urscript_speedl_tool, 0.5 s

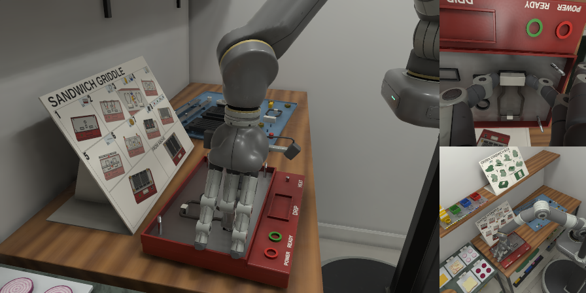R 39 380 531, -2 100 -5, -28 -5 -96, 43, tips 0 -35 176, 30 108 170, 0 32 178, -30 108 170. Base. Camera 1301, 1 42 91, 100 -3 0

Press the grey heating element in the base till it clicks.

speedl(in_tool([0.000, 0.001, -0.007, 0.00, 0.00, 0.00]), a=5)
rq_move(173)
set_thumb([0.000, -0.002, -0.001])
set_index([0.000, 0.017, -0.013])
set_middle([0.000, 0.003, -0.001])
set_ring([0.000, 0.026, -0.020])
set_base([0.000, 0.000, 0.000])
